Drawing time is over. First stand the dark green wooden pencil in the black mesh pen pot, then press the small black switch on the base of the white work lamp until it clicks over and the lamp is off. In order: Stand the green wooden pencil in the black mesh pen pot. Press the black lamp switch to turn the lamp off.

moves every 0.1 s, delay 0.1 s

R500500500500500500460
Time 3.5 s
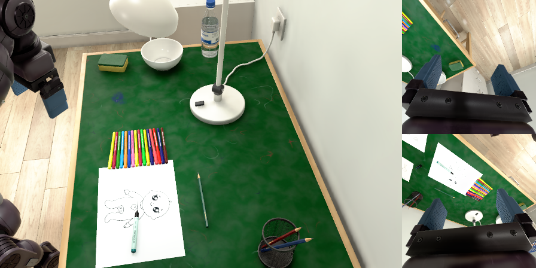C547 R424621388499600500420500560094e391610317 L367630490500600501420499560094e316602557

R501502500500501500460
R502505501500502500460
R504510502500505499460e504505499
R506515503500507498468e511512499
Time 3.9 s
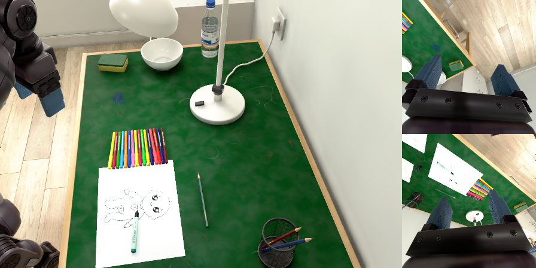C547 R425623389500600500422500563056e392611316 L367630490500600501420499559094e316602557

R508522504499510498500e511512499
R511527505499513498500
R513532506499516497500
R514536505500518496500
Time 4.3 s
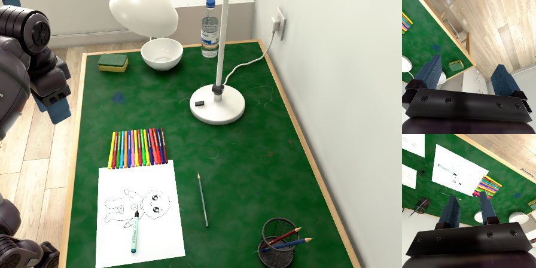C547 R429634391503600498435504576038e395614316 L367630491500600501420499559094e316602557

R515538506500519496500e510512499
R515538506499519496500e514512501
R515538507499518496500e513506503
R515538507499518496500e516510502
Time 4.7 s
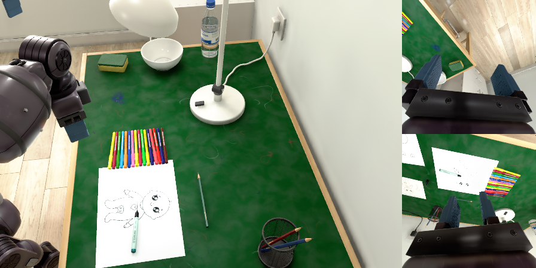C547 R436650393508600495458508590038e399617317 L367630491500600500420499559094e316602557

R515537507500519496500e520514503
R517535507500519497500e523518505
R517531508499519497500e524513507
R518526509499518496500
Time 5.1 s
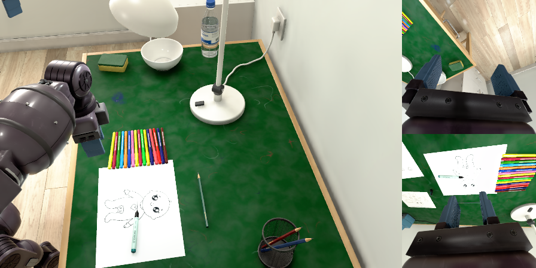C547 R443666397511599491488511599038e408623319 L367630491500600501420499559094e316602557

R520522509499518496500e523502511
R521519509499519496500e525508512
R522516511500519496500e525509513
R523512511500519496500
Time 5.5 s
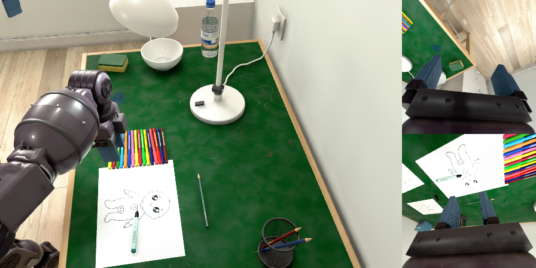C547 R451674400513598487512512599038e419626324 L367630491500600500420499559094e316603557

R523510510499518497500
R523511511499518497500
R524512512499519496500
R523511511499519496500
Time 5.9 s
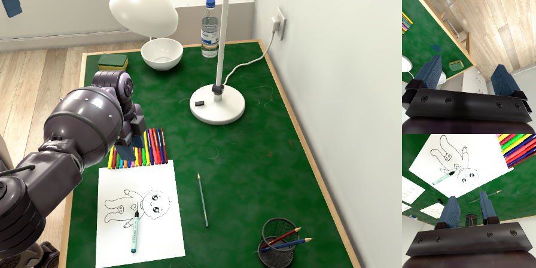C547 R462679405514597481542512590038e428624331 L367630491500600501420499559094e316602557

R523510510500518496500
R523511510500518497500e520507518
R523511511499519497500e520508518
R523511512499519496500
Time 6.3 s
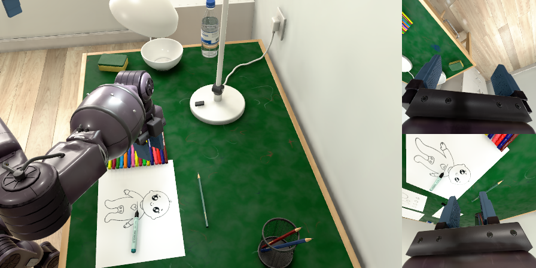C547 R471683409512596477563511577038e437626339 L367630490500600501420499559094e316602557

R523511512499518496500
R523510511499518496500
R523511511499518496500
R523511511500519496500
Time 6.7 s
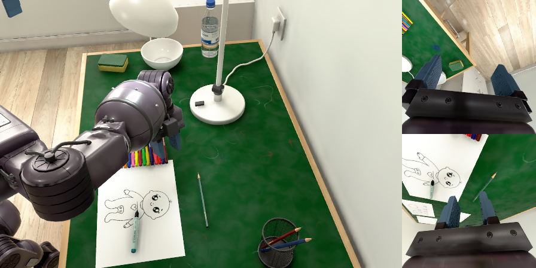C547 R481687414511595472582508557038e444626348 L367630490500600501420499559094e316602557

R523511511500519497500
R522511511499518497500
R521511511499517497500
R520510510499516497500
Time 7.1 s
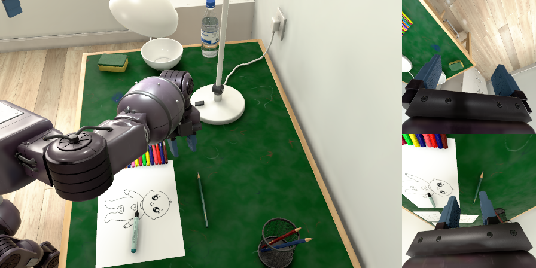C547 R490692418507594468594504533038e450626357 L367630490500600501420499559094e316602557

R517508508500514497500
R514507507500511497500
R510505505500508498500
R506503504500506499500
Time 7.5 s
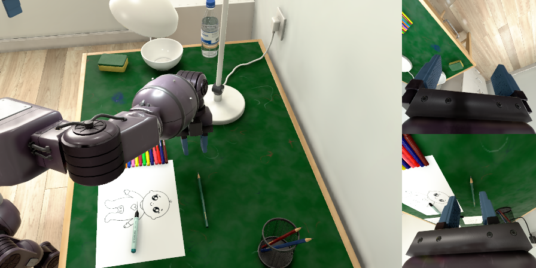C547 R496695421505594466599501517038e454627364 L367630490500600501420499559094e316602557

R503502501
hold
hold
hold
R501503497
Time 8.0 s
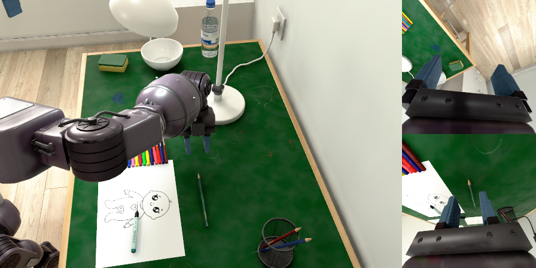C547 R497695422505594466599500514038e454627365 L367630490500600501420499559094e316602557

R501507493
R502514486
R502520480
R503525476
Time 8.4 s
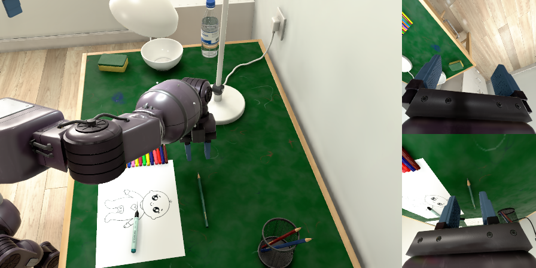C547 R498701416505594466599500514038e453627363 L367630491500600500420499559094e316602557

R503526476
R503524480
R502520484
R501516489
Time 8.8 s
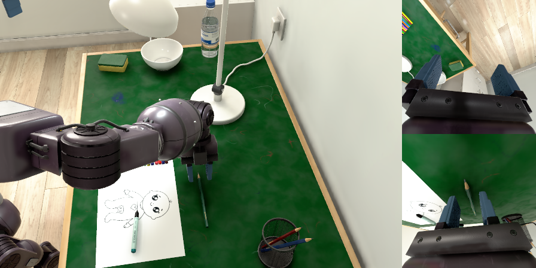C547 R499711408504594466599500514038e452627360 L367630490500600501420499559094e316602557

R501512493
R501508497
R500505499e501504499
R500504499499501500500
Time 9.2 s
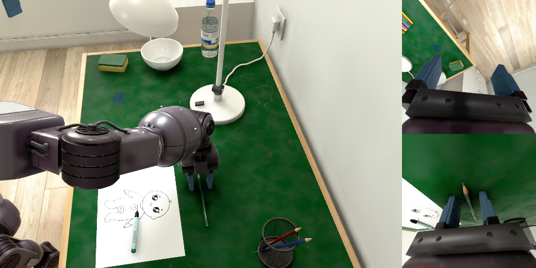C547 R499714406505594467599500514038e452628360 L367630490500600501420500559094e316602557

hold
hold
R500504499500500500500
hold
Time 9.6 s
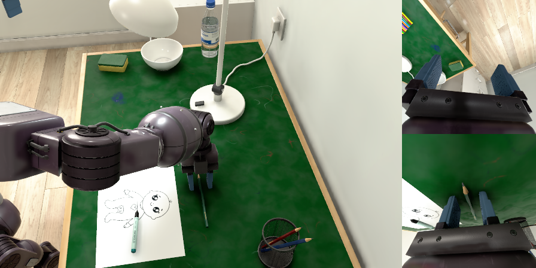C547 R499714406505594466599500514038e452628360 L367630490500600500420499559094e316602557

R500502499
R500500499499500500462
hold
R500500499500500500500
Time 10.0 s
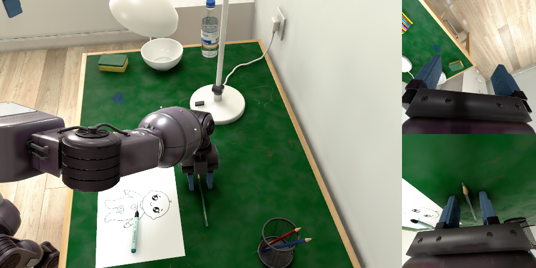C547 R499714406505594466599500514031e452629360 L367630491500600500420499559094e316602557

hold
hold
hold
R500499500
R501495499500501499500
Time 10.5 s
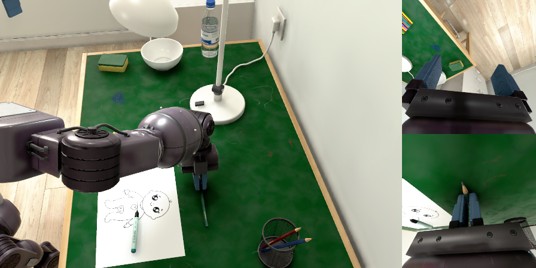C547 R499714406505594466599500514007e452628360 L367630490500600501420499559094e316602557

R502489498501502498500
R504482496503505496500
R505477494504507495500
R508474491505510493500
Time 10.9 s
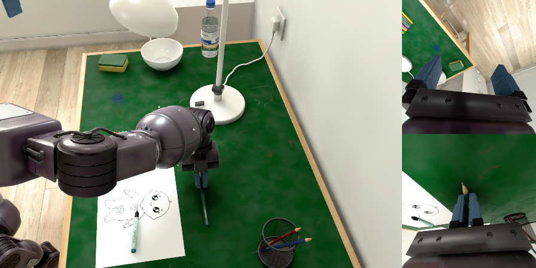C547 R500707404507595469600495507007e449629354 L367630490500600501420499559094e316602557

R510474490506512491500
R511476488507513490500
R511478488507513490500
R512479488507513489500
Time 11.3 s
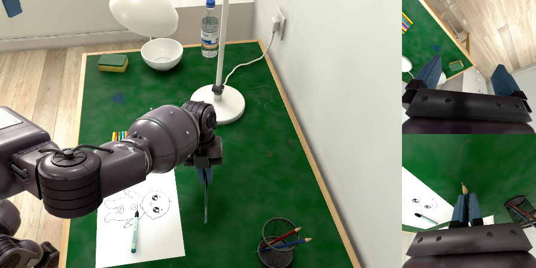C547 R504698400514596476598483491007e444630346 L367630490500600501420499559094e316602557

R512480489507513489500
R512481488507513489500e489500487
R511481488507514490500
R511481488507514490500
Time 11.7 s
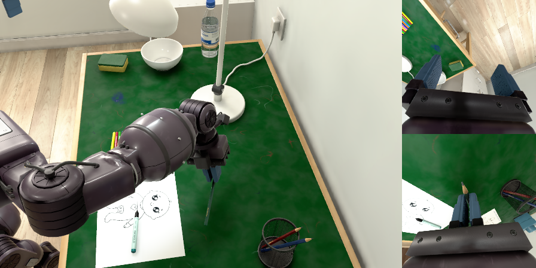C547 R509689395525595481591470470007e439631340 L367630490500600501420499559094e316603557

R512480488507513489500
R512480487507513489500
R512481488507513490500
R512481488507514490500
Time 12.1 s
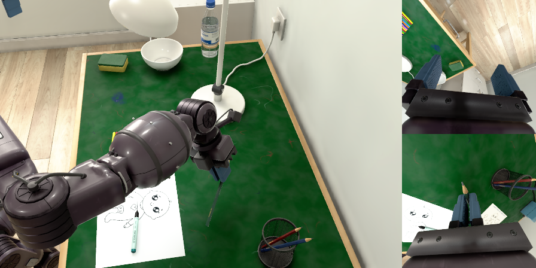C547 R514681390536592485577461450007e435633335 L367630490500600501420499559094e316602557

R512481487507514489500
R511480487507513489500
R511480487507513489500
R512480487507513490500
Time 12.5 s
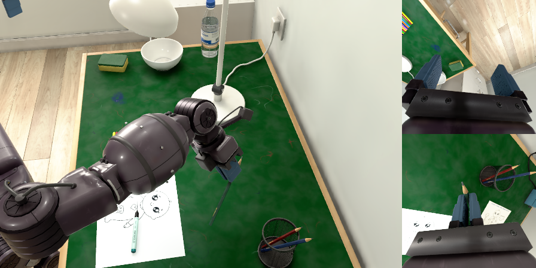C547 R519673385547587486559457432007e432635332 L367630490500600501420499559094e316602557

R511480487507513490500
R510482489507512490500
R508485491506510491500
R506490493504507494500
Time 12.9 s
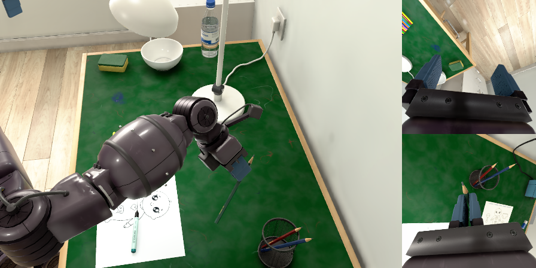C547 R523665380557581485539457418007e431637331 L367630490500600501420499559094e316602557

R504493495502505497500
hold
R501499500
hold
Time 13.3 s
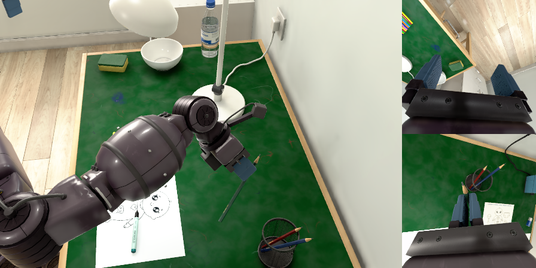C547 R524663378559579484533458415007e431637331 L367630490500600501420499559094e316602557

hold
R502499498501502498500
R504498495502504497500
R507498491504506495500
R510497487505509493500
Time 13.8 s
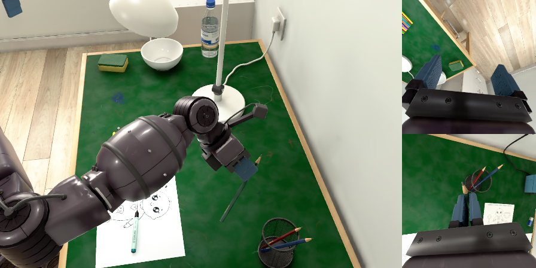C547 R526662377561577483528459413007e430638330 L367630490500600501420499559094e316602557

R513495484506512491500e498502498
R515494482507513489500e498502498
R516494480508514488500
R516494479508514489500
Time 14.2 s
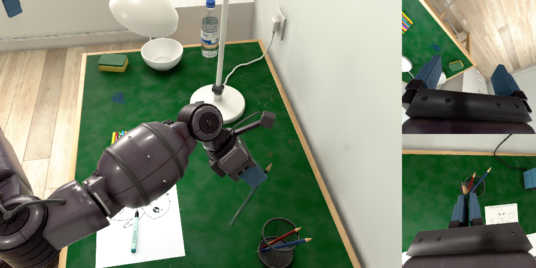C547 R532660369569569479504467406007e430639329 L367630490500600501420499559094e316602557

R516493480508514489500
R515494480507514489500
R515494480507515489500
R516494480508514489500
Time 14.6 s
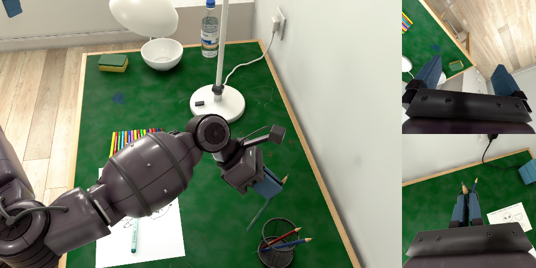C547 R539657360574560471480478405007e431642330 L367630490500600501420499559094e316602557

R516494481508514488500
R514495480507514489500
R512499483506513490500
R510506486506511492500
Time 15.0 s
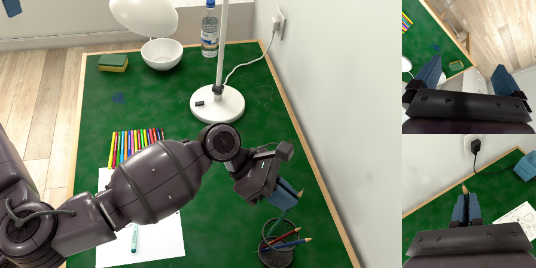C547 R544655353576553463461491408007e433645332 L367630490500600501420499559094e316602557

R505517491504507494500
R501527496503505496500
R497535499
R495539502e495509496
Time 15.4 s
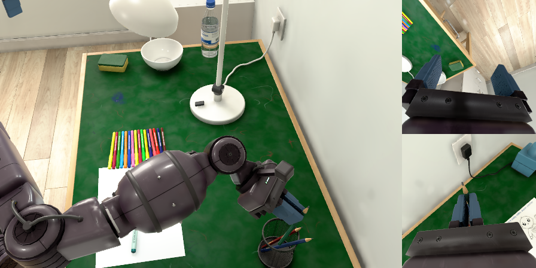C547 R546663350576549458451500413007e433650332 L367630490500600501420499559094e316602557

R495539503
R495533503
R496526502
R497519501
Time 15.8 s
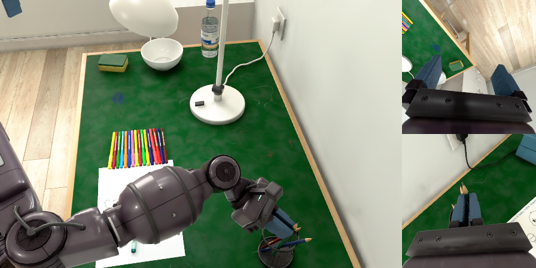C547 R544679351576549458451500413007e431654331 L367630490500600501420499559094e316602557

R498512501
R499507501
hold
R500501500
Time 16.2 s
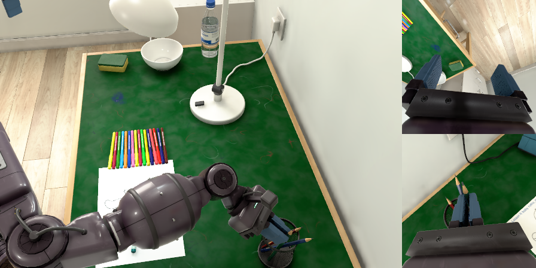C547 R543683351576549458451500413007e431655331 L367630490500600501420499559094e316602557

hold
hold
R500500500500500500519
hold
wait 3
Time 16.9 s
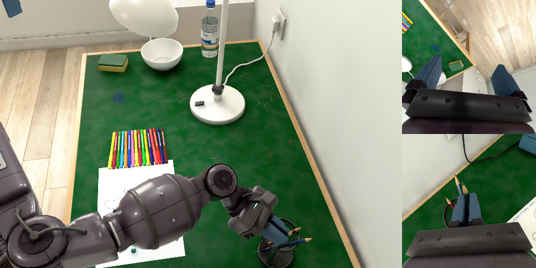C547 R543683351576549458451500413018e431655331 L367630490500600501420499559094e316602557

hold
hold
hold
hold
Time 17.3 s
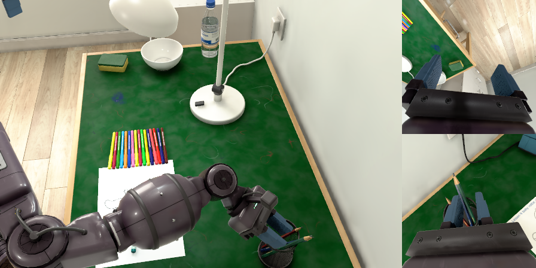C547 R543683351576549458451500413026e431655331 L367630490500600501420499559094e316602557

hold
R498496502
R494491503
R489484506
R484479509
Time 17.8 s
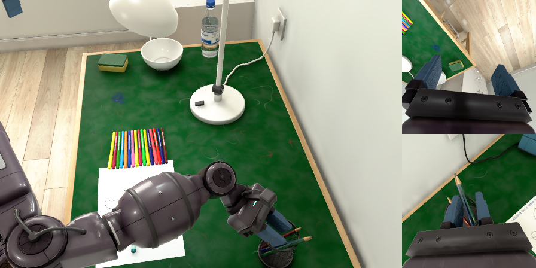C547 R541681352576549458451500413026e430654330 L367630491500600501420499559094e316602557

R480477517500498500500
R478480524500495501500e492492493
R477488535499492501500e494493495
R478496543499490502500e499496499
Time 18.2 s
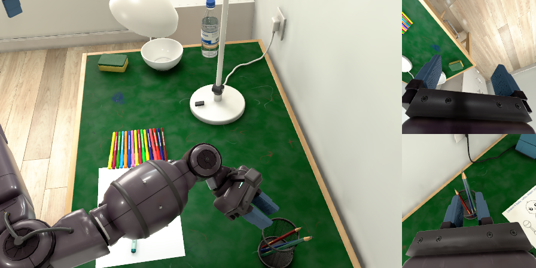C547 R532672363579549463457500410026e427652327 L367630490500600501420499559094e316602557

R479503550500487502500e501500501
R479506554500485502500e504498503
R478508555500485502500e507497505
R479508556500485502500
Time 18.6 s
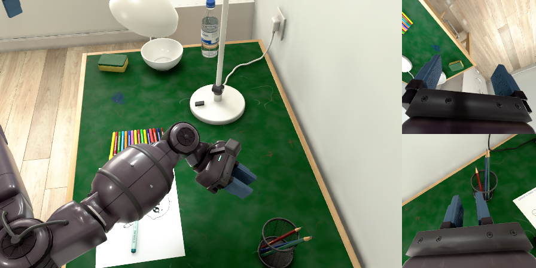C547 R524673381583551476473498404026e428651328 L367630490500600501420499559094e316602557

R478509555500485503500
R478510555500485503474
R478509556500485503500e515494513
R478510555500485502500e516492514
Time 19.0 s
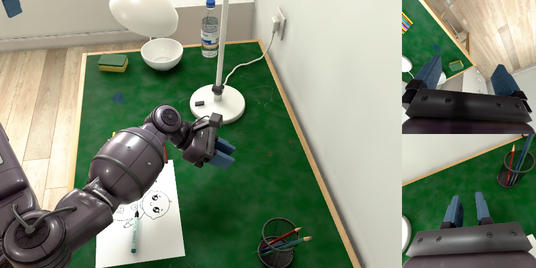C547 R515677405584554494495498400024e434650333 L367630491500600500420499559094e316602557

R478511554500485502500e518491518
R478514554500485503500e519492519
R478514554500484503500e520490523
R477513553501484503500e520487524
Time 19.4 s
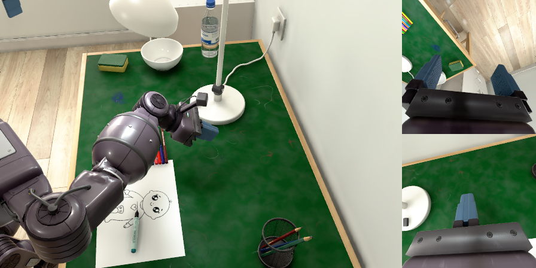C547 R506682428581557512516497401000e442646341 L367630491500600501420499559094e316602557

R477516553500485503500e522486530
R478516554500485502500e522483532
R477515553500485502500e522480537
R477514552500485503500e520476539
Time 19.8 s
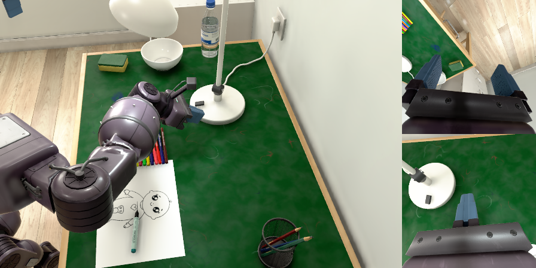C547 R495689453574559531540499408000e451639355 L367630490500600501420499559094e316602557

R479513548500486503500
R482512541500488502500
R487508529500491501500
R491505518500494501500
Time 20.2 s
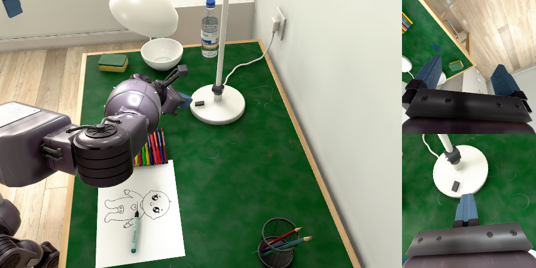C547 R488693470566561543555499416000e457630370 L367630491500600501420499559094e316602557

R495502509
R499501503
R500500500
hold
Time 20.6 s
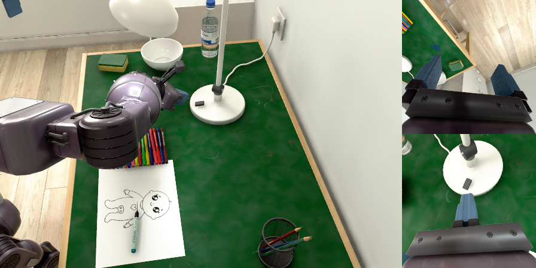C547 R487694472565562545557500418000e458629373 L367630491500600501420499559094e316602557

R501500500
R504501503
R508503506
R516506512
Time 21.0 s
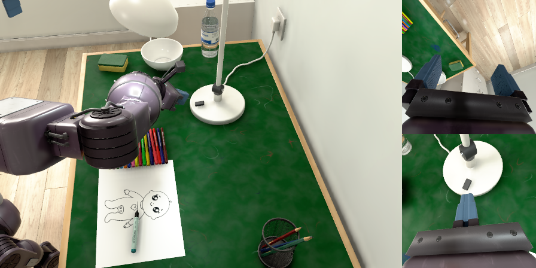C547 R488694473565562545557500418000e458628375 L367630490500600501420499559094e316602557

R523509516
R526512519
R526514519
R521515516
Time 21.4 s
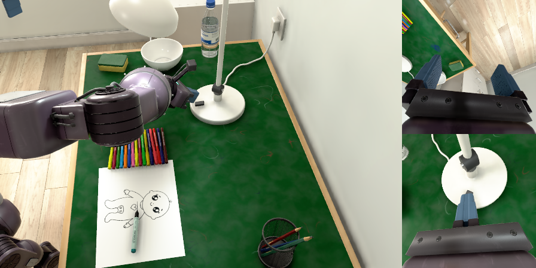C547 R499699481565562545557500418000e460622388 L367630490500600501420499559094e316602557

R515515511
R508512505
R504509502
R501506500
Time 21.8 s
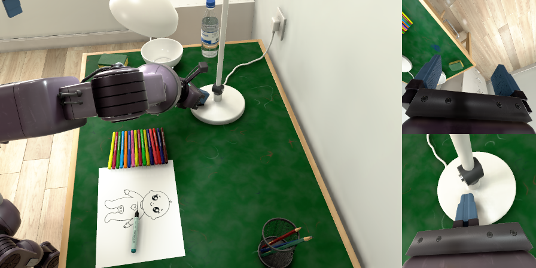C547 R503704484565561545557500418000e460622396 L367630490500600501420499559094e316602557

R500506500
hold
hold
hold
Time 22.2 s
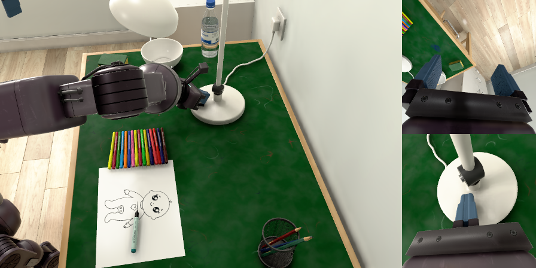C547 R503704484565561545557500418000e460622397 L367630490500600500420499559094e316603557

hold
R498502498
R496498496
R491491493
R484483489
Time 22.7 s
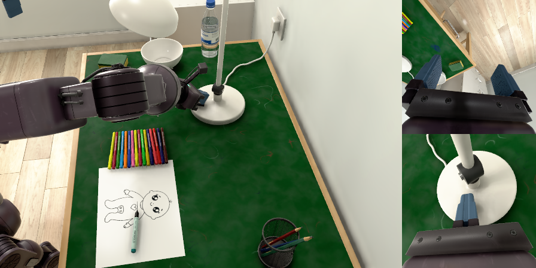C547 R501703483565561545557500418000e460622393 L367630491500600500420499559094e316603557

R474478484
R466480479500500500540
R461483477500500500540
R459485476500500500540
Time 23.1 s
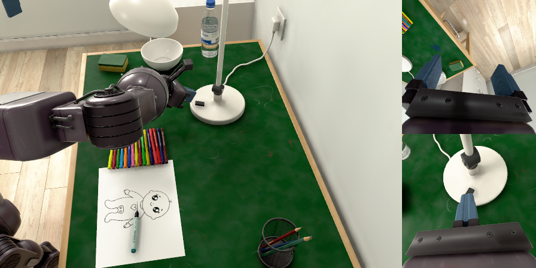C547 R486694473565562545557500418000e458627376 L367630491500600500420499559094e316602557

R461487478500500500540
R466489482500500500540
R475492488500500500540e494506485
R484495493500500500540e497502493
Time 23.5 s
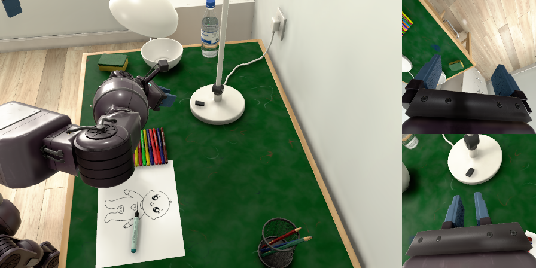C547 R474689467565561545557500418037e455633365 L367630490500600500420499559094e316602557

R492499497499500500540
R497500499500500500540
R500501500500500500528
hold
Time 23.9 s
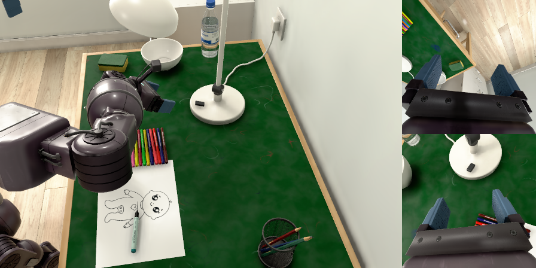C547 R472689466565561545557500418094e455634364 L367630490500600501420499559094e316602557

hold
hold
hold
hold
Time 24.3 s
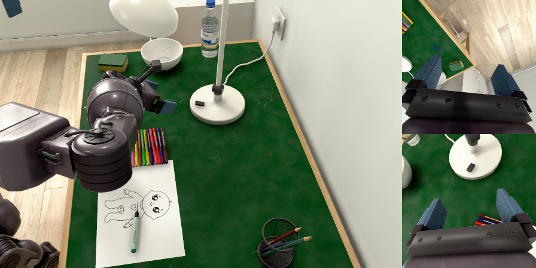C547 R472689466565561545557500418094e455633364 L367630490500600501420499559094e316602557

hold
hold
hold
hold
